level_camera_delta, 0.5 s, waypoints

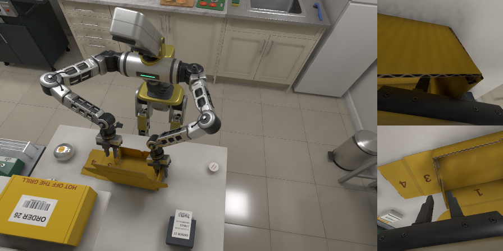R -353 996 485, -6 94 -34, 98 0 -18, 30. L -101 1092 421, 15 89 -43, 95 -24 -18, 36. Base. Camera 1118, 3 83 56, 100 -4 0

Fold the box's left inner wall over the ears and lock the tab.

R500501498500500500500 L502503501497500498491 B500500500
